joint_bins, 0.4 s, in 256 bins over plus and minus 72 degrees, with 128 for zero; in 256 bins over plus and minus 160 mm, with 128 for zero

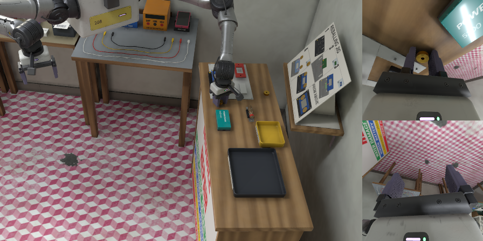R joints -18 111 30 109 112 -91 -138, 416 -445 299, 4 2 -100, -24 -97 -3, 94. L joints 93 32 -117 74 -79 67 36, 626 240 15, 0 0 -100, -5 -100 0, 32. Torso joints 316. Base. Camera 1622 -723 1262, -56 43 -71, 56 83 5

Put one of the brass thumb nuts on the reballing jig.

128 128 128 128 128 128 128 255 128 128 128 128 128 128 128 35 128 128 128 128
